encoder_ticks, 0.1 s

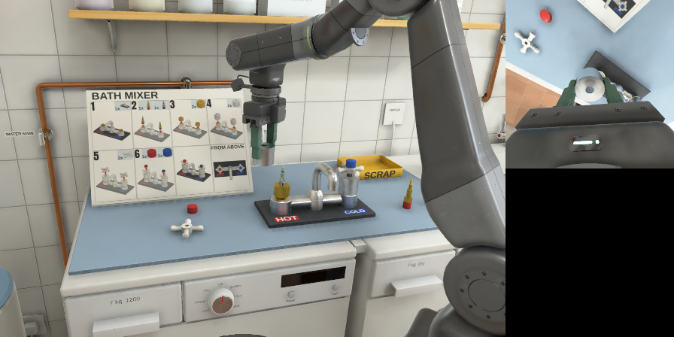R joints 10 34 69 0 77 169, 577 -160 172, -1 0 -100, 1 -100 0, 50. Torso joints 410. Base. Camera 71 589 471, 54 -76 -36, -81 -59 3
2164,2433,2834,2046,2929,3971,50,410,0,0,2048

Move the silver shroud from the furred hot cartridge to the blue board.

2137,2494,2794,2048,2901,3979,40,410,0,0,2048
